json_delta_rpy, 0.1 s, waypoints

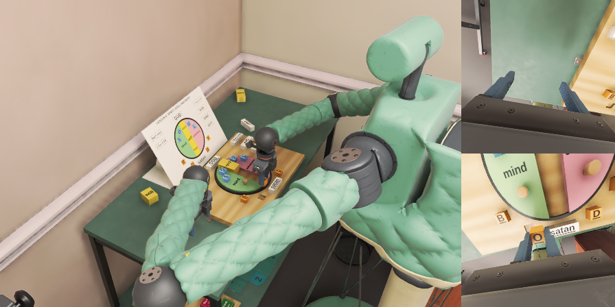R 504 -10 97, 1 -1 -100, 9 -100 1, 24. L 535 341 126, 0 0 -100, 15 -99 0, 91. Base. Camera -178 1064 1236, 49 -61 -62, -79 -62 0

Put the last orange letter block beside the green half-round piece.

{"right": {"position": {"x": -12.4, "y": 22.3, "z": -21.2}, "rotation": {"roll": 0.3, "pitch": 0.4, "yaw": 2.1}, "grip": 0.00}, "left": {"position": {"x": -0.5, "y": -0.6, "z": 0.7}, "rotation": {"roll": 0.0, "pitch": 0.0, "yaw": -0.3}}, "base": {"forward": 0.0, "left": 0.1, "turn_left": 0.0}}
